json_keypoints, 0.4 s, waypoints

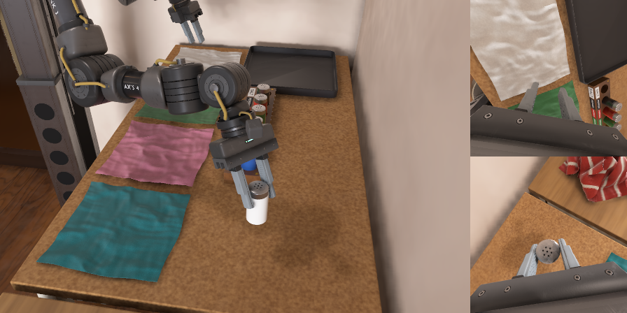R 533 -654 163, 30 -40 -86, -80 -60 0, 39. L 337 161 134, 34 -5 -94, 74 -61 30, 40. Base. Camera 503 -1211 677, -2 80 -61, 100 3 0
{"right": {"points": [497.2, -605.4, 267.1, 556.7, -636.3, 163.3, 509.4, -671.7, 163.5]}, "left": {"points": [296.1, 166.9, 246.6, 358.8, 143.0, 142.7, 314.6, 179.4, 125.0]}, "base": [0.0, 0.0, 0.000]}

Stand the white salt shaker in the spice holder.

{"right": {"points": [503.5, -512.6, 266.2, 560.8, -546.1, 162.6, 516.5, -577.7, 162.6]}, "left": {"points": [295.9, 167.1, 246.7, 358.6, 143.0, 142.8, 314.4, 179.5, 125.0]}}
